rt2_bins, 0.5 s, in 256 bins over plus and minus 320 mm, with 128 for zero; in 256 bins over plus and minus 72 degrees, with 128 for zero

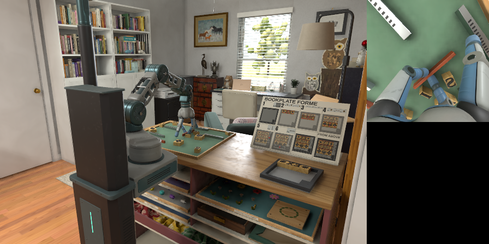R 596 166 27, 0 -5 -100, 3 -100 5, 4, tips 0 -11 158, 113 0 147, 0 12 157, -114 0 147. Base. Camera -655 -725 500, 78 57 -26, 59 -81 -1

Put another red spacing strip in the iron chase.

0 125 116 154 128 128 134 254 128 128 128 126 128 129 128 128 128 127 128 128 128 128 128
